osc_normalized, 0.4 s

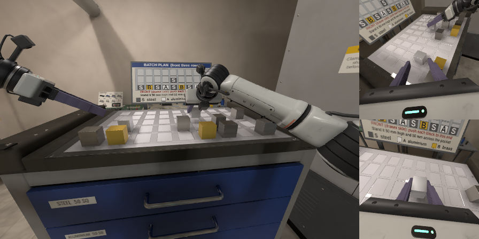R 737 -52 300, 82 13 -56, 16 -99 0, 42. L 554 287 344, 58 -58 -57, -71 -71 0, 60. Base. Head 2 19. Camera 164 3 448, 95 3 -33, 3 -100 0

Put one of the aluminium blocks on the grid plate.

[-0.164, 0.127, 0.192, -0.016, 0.016, 0.362, 0.50, 0.000, 0.000, 0.000, 0.000, 0.000, 0.000, 0.06, 0.000, 0.000, 0.000, 0.000, 0.000]
